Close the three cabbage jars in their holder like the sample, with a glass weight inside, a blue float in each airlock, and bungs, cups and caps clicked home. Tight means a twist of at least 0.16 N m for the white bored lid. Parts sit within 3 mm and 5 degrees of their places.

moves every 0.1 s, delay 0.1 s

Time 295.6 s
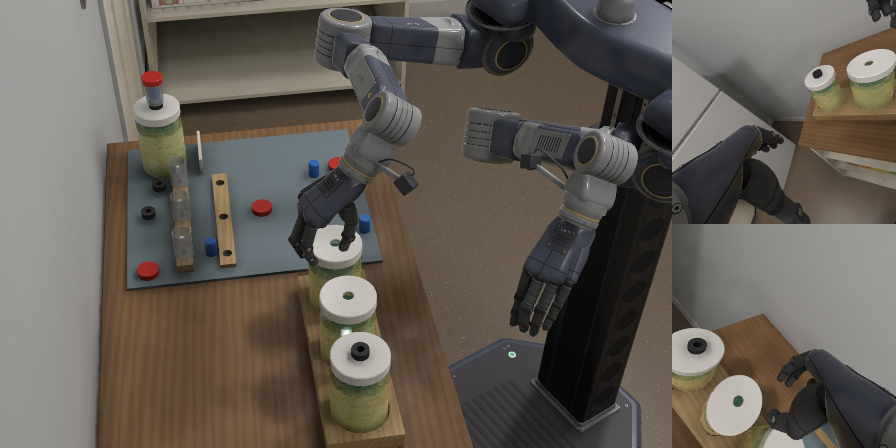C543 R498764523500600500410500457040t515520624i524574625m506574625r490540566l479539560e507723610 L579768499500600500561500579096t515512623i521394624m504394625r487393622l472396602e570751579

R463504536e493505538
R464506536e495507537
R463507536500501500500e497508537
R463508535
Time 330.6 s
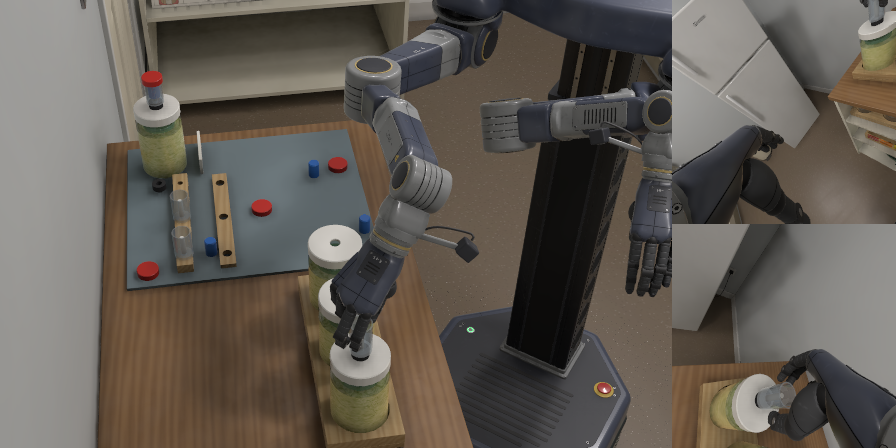C543 R512766483485599509445499417043t514517624i524575625m506576625r490541558l479540553e518727578 L620768519500600500522500598096t515512623i521394624m504394625r487393622l472396602e578752587

R494477512500500501500r500501505
R485481523501500501500l500500503
R478487533501501501500
R473493540502501501500r500500502l500500503e470495533
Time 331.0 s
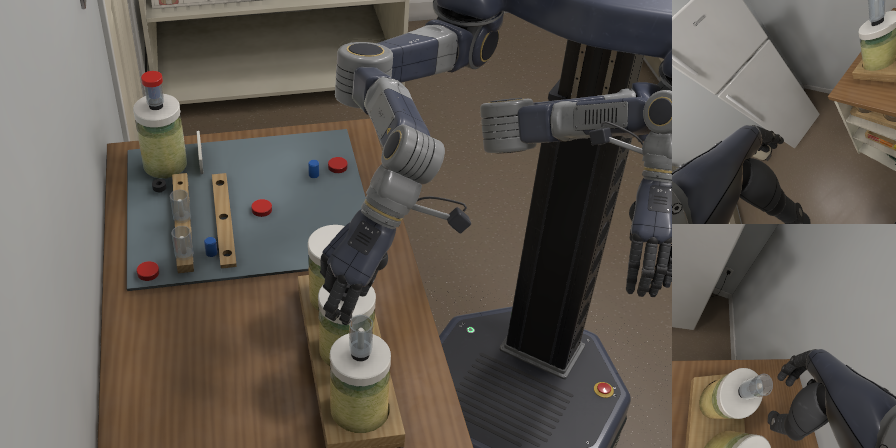C543 R507758491484598510445499417044t515517624i524576625m506576625r490541564l478540557e515722582 L620768519500600500522500598096t515512623i521394624m504394625r487393622l472396602e578752587

R471498543502501502500e471496535
R471501543502501502500r500499501l501500501e473499537
R471503543502500501500r500499501l501500501e475502539
R471506543502500501500e478503539
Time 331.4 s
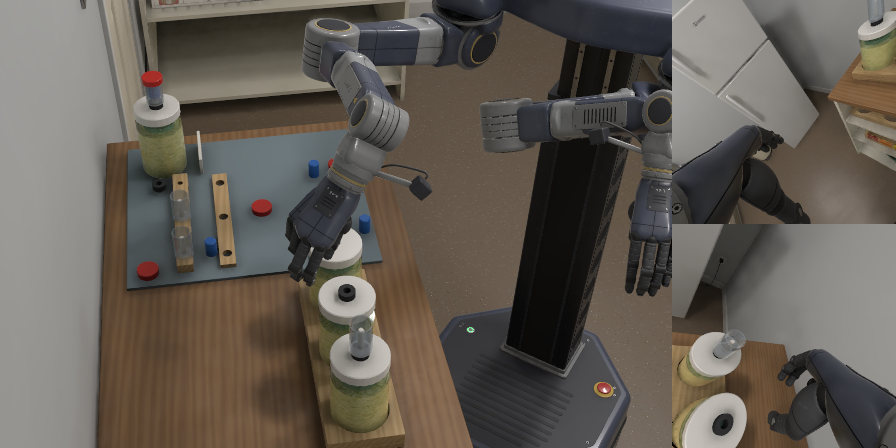C543 R494757509482598512444499417044t515517624i524576625m506576625r490541565l478540559e501721599 L620768519500600500522500598096t515512623i521394624m504394625r487393622l472396602e578752587

R471507543502501502500e482504538
R472508543502501502500e485505539
R472509543502501501500e487507540
R472510542503501501500e490506539
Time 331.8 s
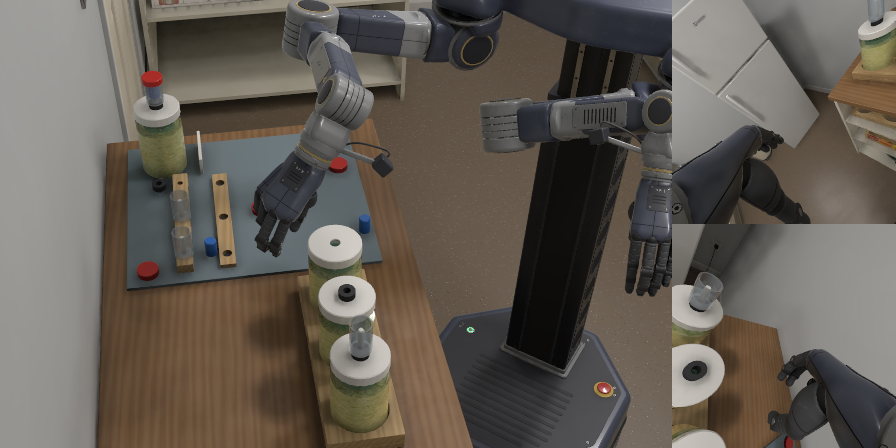C543 R481761528479597514443500418044t515517624i524576625m506576625r490540566l479539559e493722617 L620768519500600500522500598096t515512623i521394624m504394625r487393622l472396602e578752587

R472510542503501502500e493506538
R472511542e495508539
R473512542502500502500e497510539
R473512542502501502500e500509538
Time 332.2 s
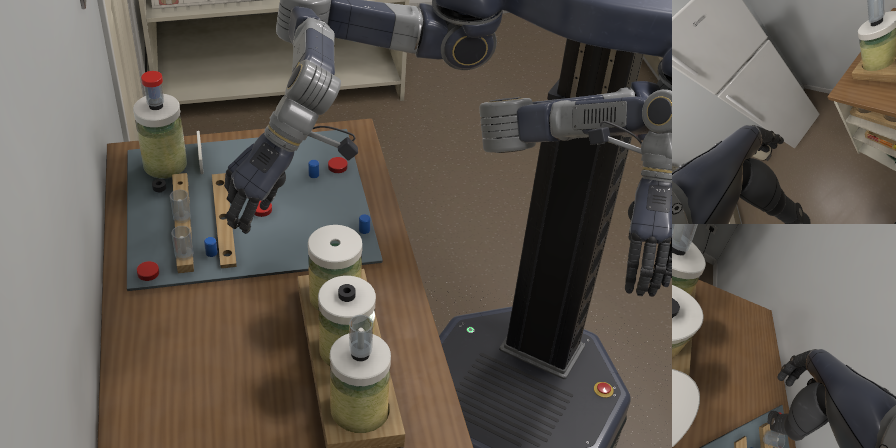C543 R467766547477596517442501418044t515517624i524576625m506576625r490540566l479539559e489725635 L620768519500600500522500598096t515512623i521394624m504394625r487393622l472396602e578752587

R472513542502501502500e502511536
R472513541502501502500e504511536
R473513541e506509534
R473515541502501502500e507512532
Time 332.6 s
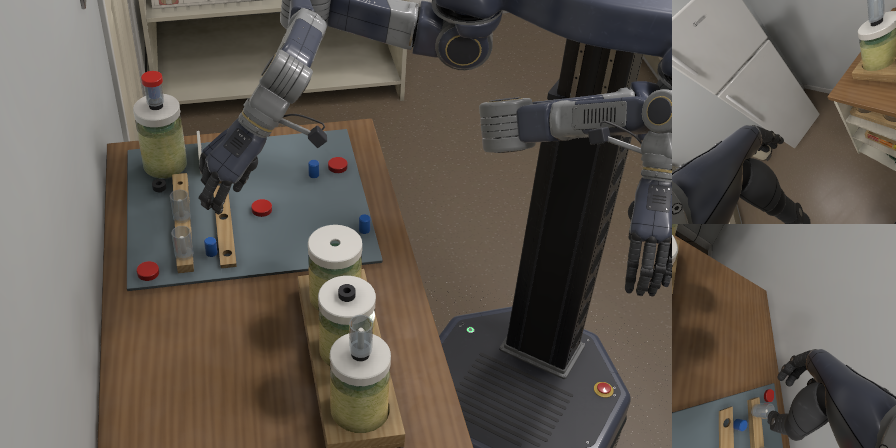C543 R454772565475595520441502419044t515517624i524576625m506576625r490540566l479539559e490730652 L620768519500600500522500598096t515512623i521394624m504394625r487393622l472396602e578752587

R473516541e508513529
R473516541502500502500e509513527
R473516541502500502500e510510525
R473517540501501502500e510511523
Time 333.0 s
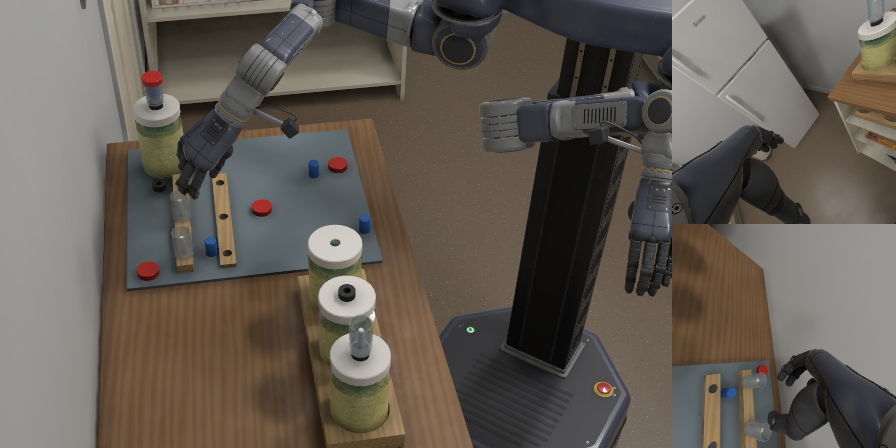C543 R442779583472593523441502419044t515517624i524576625m506576625r490540566l479539559e494735666 L620768519500600500522500598096t515512623i521394624m504394625r487393622l472396602e578752587

R474519540501501502500e510512520
R474520540502501502500
R474520540502501502500
R474521539
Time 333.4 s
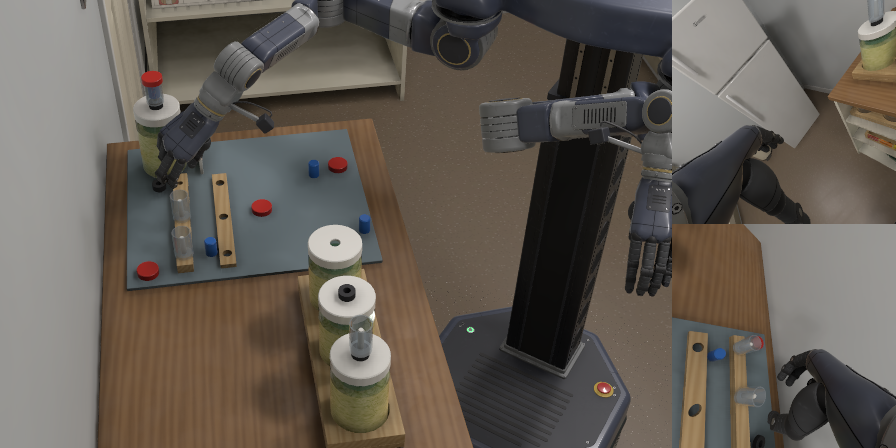C543 R429788601471592526440503420044t515517624i524576625m506576625r490540566l479539559e498740676 L620768519500600500522500598096t515512623i521394624m504394625r487393622l472396602e578752587

R475524537501500502500e508514510
R477526535502500502500
R479527533502501502500
R485526525
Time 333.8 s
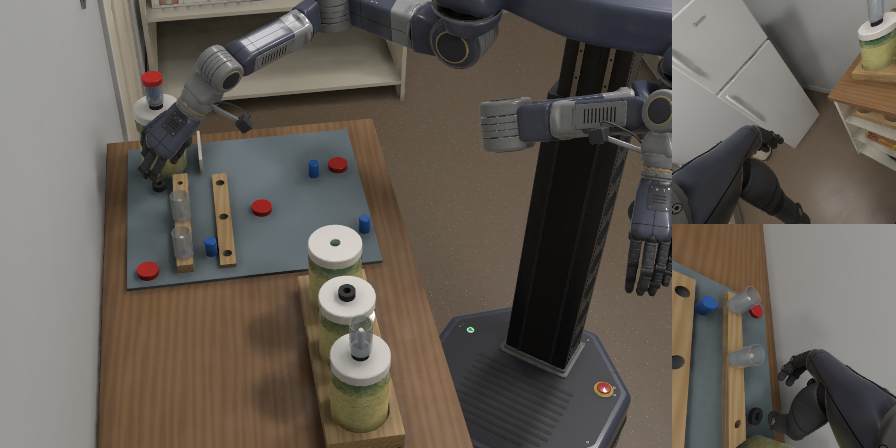C543 R418799617469591528439504421044t515517624i524576625m506576625r490540566l479539559e502746680 L620768519500600500522500598096t515512623i521394624m504394625r487393622l472396602e578752587

R490523517
R495516509500500501500
R499509503
R501504501
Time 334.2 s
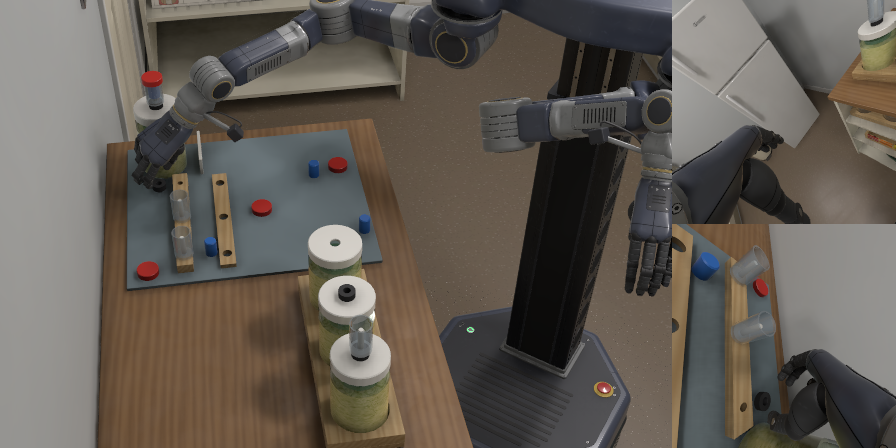C543 R413809624468590528439503421044t515517624i524576625m506576625r490540566l479539559e503753681 L620768519500600500522500598096t515512623i521394624m504394625r487393622l472396602e578752587

hold
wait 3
R502499500
R502499499
hold
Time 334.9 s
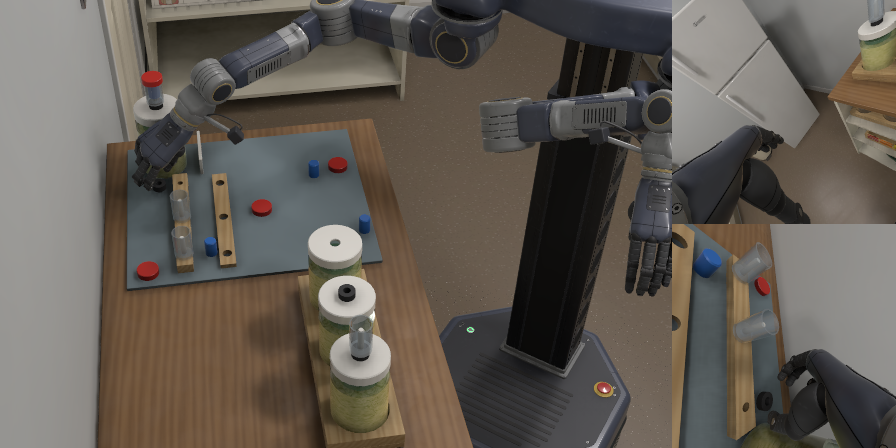C543 R413810624468590528439503421044t515517624i524576625m506576625r490540566l479539559e504754681 L620768519500600500522500598096t515512623i521394624m504394625r487393622l472396602e578752587

hold
hold
R501501504t500505500i500495500m500496500e500498501
R501505508
R501508507i500495500m500496500
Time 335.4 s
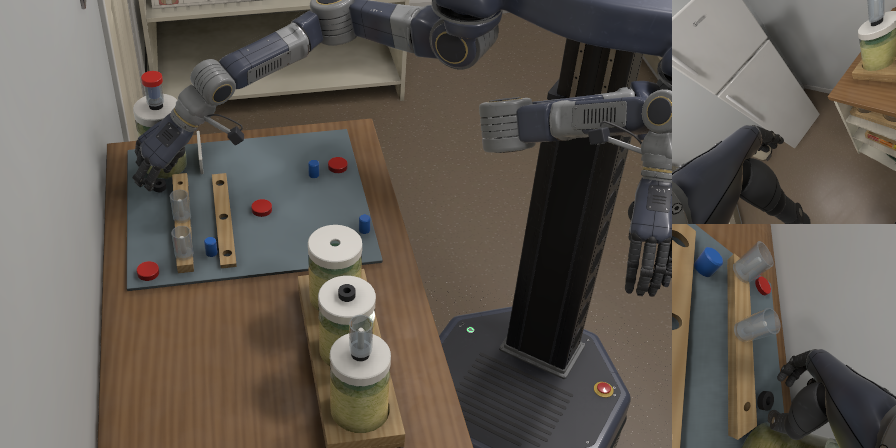C543 R413810625468590528439503421039t515520624i524574625m506574625r490540566l479539559e504753681 L620768519500600500522500598096t515512623i521394624m504394625r487393622l472396602e578752587

R501510504i500499500m501500500
R501509501t501510498i499495499m500496499r500500498l500500499
R501506500t500503500i499498500m500499500r499500500l500499500
R501503500t501510498i499494499m500494499r500500498l500500499
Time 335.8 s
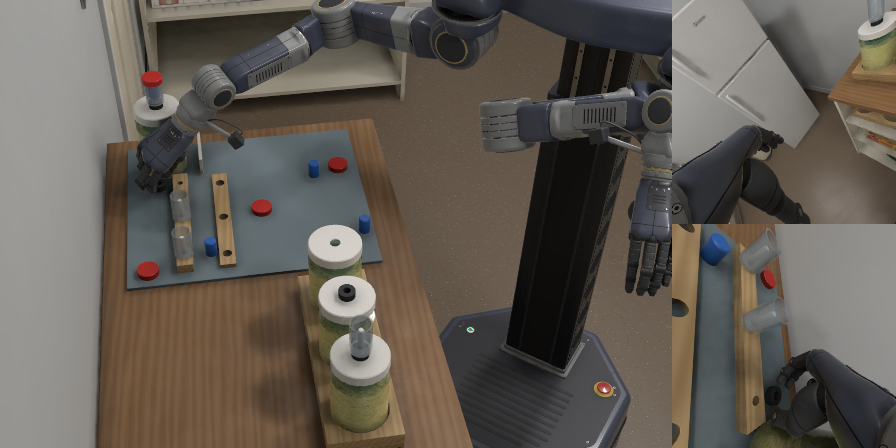C543 R413815626468590528439503421028t515527623i524569625m506571624r490540565l479539559e504756681 L620768519500600500522500598096t515512623i521394624m504394625r487393622l472396602e578752587

Rt500496501i500502500m500500501r500500501l500500501
R502500501t500495501
Rt500492502i501504501
Rt500497500
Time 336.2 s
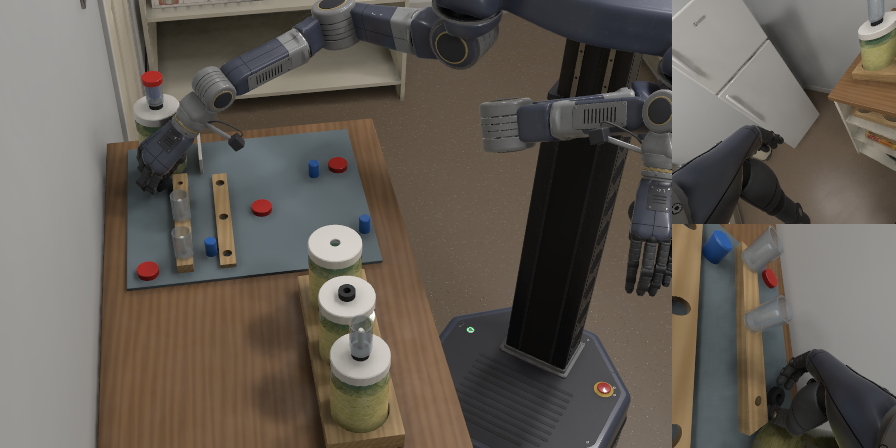C543 R413816626468590528439503421030t515524624i523569625m506570625r490540566l478539560e504756681 L620768519500600500522500598096t515512623i521394624m504394625r487393622l472396602e578752587

hold
Rt500501500
hold
R501500499
R500502499
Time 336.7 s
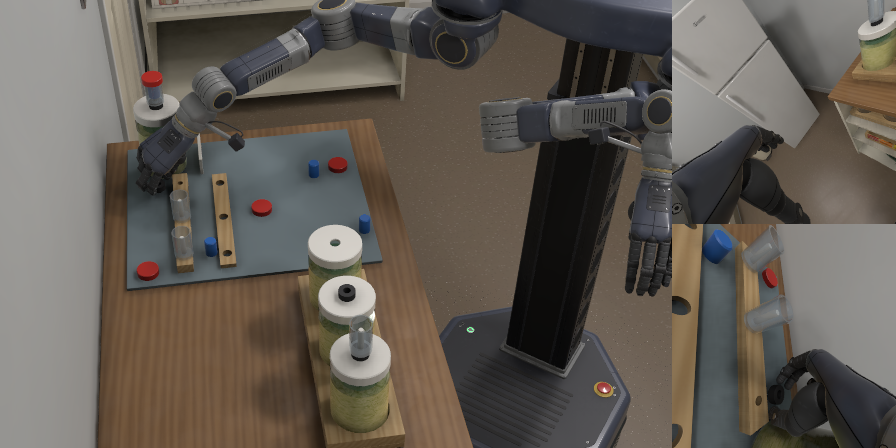C543 R413816626468590528439503421032t515523625i524571626m506570625r490540566l478539560e505756681 L620768519500600500522500598096t515512623i521394624m504394625r487393622l472396602e578752587

R500502499
hold
hold
Rt500502500i500498500m500499500
Rt500506500i500494500m500495500
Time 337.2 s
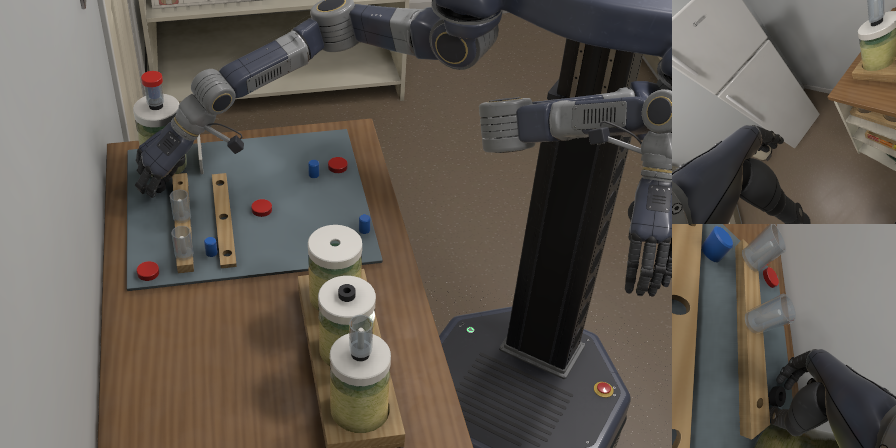C543 R413817626468590528439503421032t515523625i524570626m506570625r490540566l478539560e504757680 L620768519500600500522500598096t515512623i521394624m504394625r487393622l472396602e578752587

hold
Rt500506500i500494500m500495500
Rt500501500i500498500m500495500
Rt500505498i499497499m500498499
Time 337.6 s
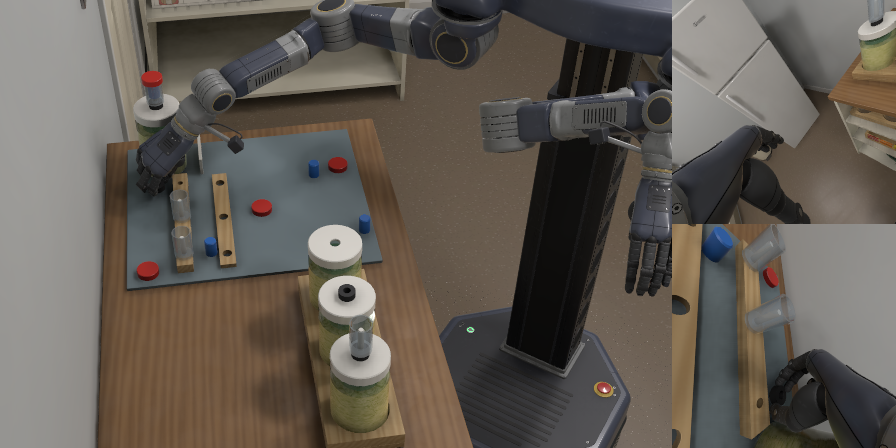C543 R413817626468590528439503421023t515528625i524565626m506565626r490540566l478539560e504757680 L620768519500600500522500598096t515512623i521394624m504394625r487393622l472396602e578752587

Rt501513496i499494498m500496498r500500498l501500498
Rt502521493i498491497m500493496r500500497
Rt502521494i498490497m500491497r500500497l501500497
R502499500i498489497m500491497r500500497
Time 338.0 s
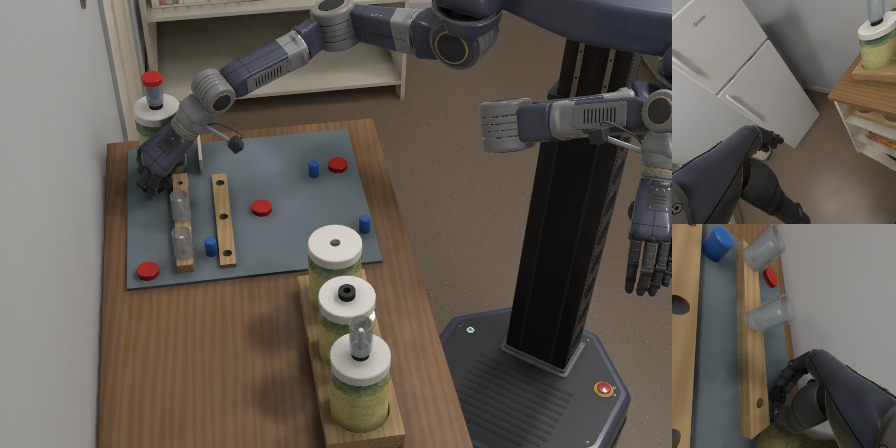C543 R413817626468590528439503421020t515530624i524564625m506564625r490540564l479539558e504757680 L620768519500600500522500598096t515512623i521394624m504394625r487393622l472396602e578752587

Rt502519494r500500497l501500497
Rr500500497
Rr500500497l500500498
R502496500r500500497l500500498
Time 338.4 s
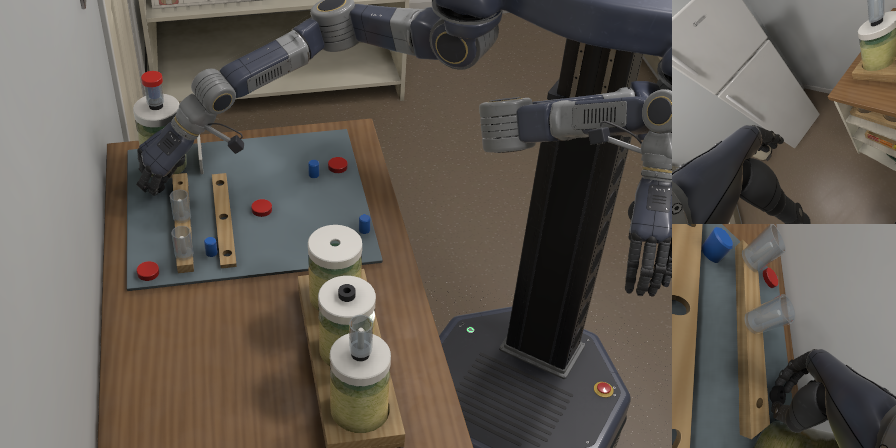C543 R413816626468590528439503421019t514530624i524564626m506564625r490540560l479539555e504757680 L620768519500600500522500598096t515512623i521394624m504394625r487393622l472396602e578752587

R502490500
R504481498500499500500t503518494r500501498l500501498
R509473494500498500500e500486505
R516467487500495501500e501483507
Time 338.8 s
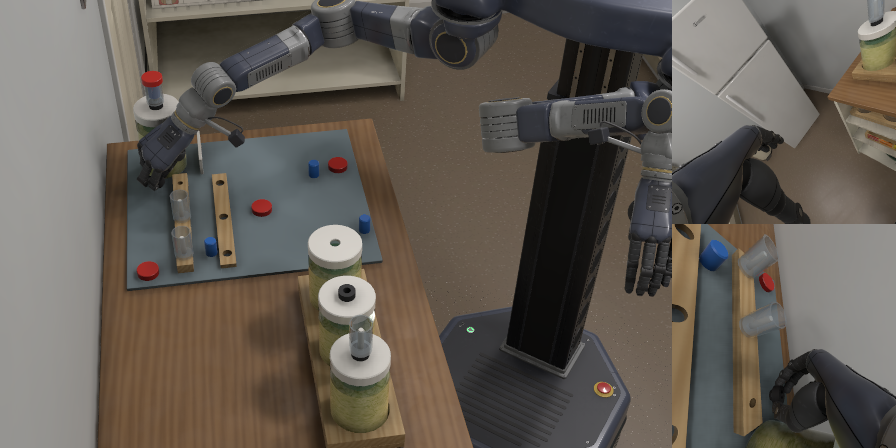C543 R414811625468590528440503420018t514531624i524564626m506563625r490540558l479540552e504755681 L620768519500600500522500598096t515512623i521394624m504394625r487393622l472396602e578752587

R525466479500491500500t504518494i498488496r499501499l500501499e502482508
R532467474500489500500
R535470472500488500500
R536474470500487500500t504518494r500502499l500501499
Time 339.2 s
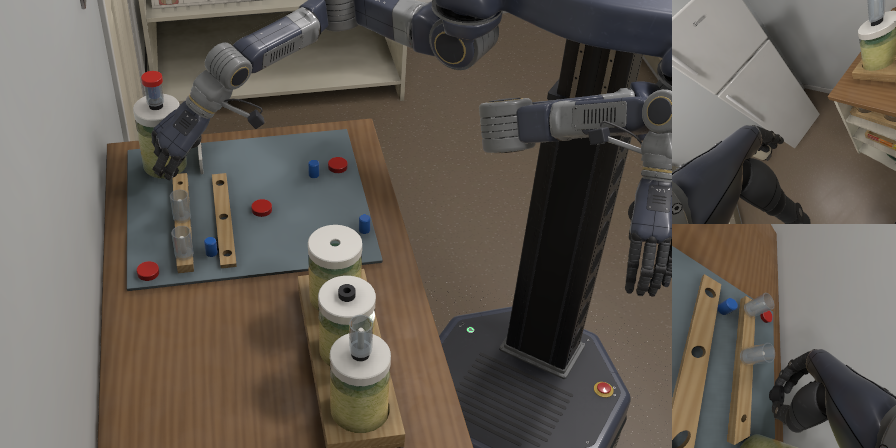C543 R425797615463590523451503413018t514531624i524564626m506563625r490541557l478541551e505748685 L620768519500600500522500598096t515512623i521394624m504394625r487393622l472396602e578752586

R537476469500487499500e498488499
R538478468500487499500e497487498
R539479467500486500500e496490496
R539481468500486500500e496492496
